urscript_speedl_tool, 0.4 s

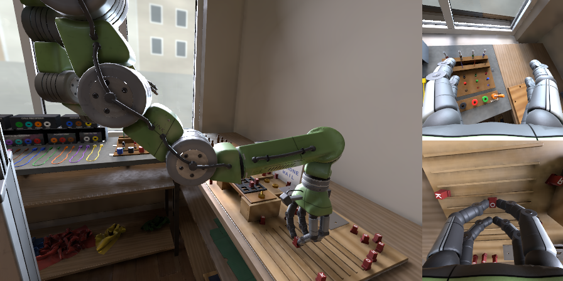R 267 376 436, 0 100 0, -31 0 95, 9, tips 18 -12 147, 18 13 147, -18 7 147, -18 -8 147. L -396 73 1200, 10 62 78, 96 -26 8, 126, tips 18 74 147, 18 -74 147, -18 -74 147, -18 74 147. Base. Camera 425, 1 27 96, 100 -5 0

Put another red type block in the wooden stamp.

speedl(in_tool([0.036, 0.109, -0.167, 0.00, -0.01, 0.95]), a=5) # right
rq_move(255) # right
set_thumb([0.000, 0.008, -0.004]) # right
set_index([0.000, -0.012, -0.004]) # right
set_middle([0.000, -0.013, -0.005]) # right
set_ring([0.000, 0.011, -0.004]) # right
speedl(in_tool([0.000, 0.000, 0.000, 0.00, 0.00, 0.00]), a=5) # left
rq_move(0) # left
set_thumb([0.000, 0.000, 0.000]) # left
set_index([0.000, 0.000, 0.000]) # left
set_middle([0.000, 0.000, 0.000]) # left
set_ring([0.000, 0.000, 0.000]) # left
set_base([0.000, 0.000, 0.000])
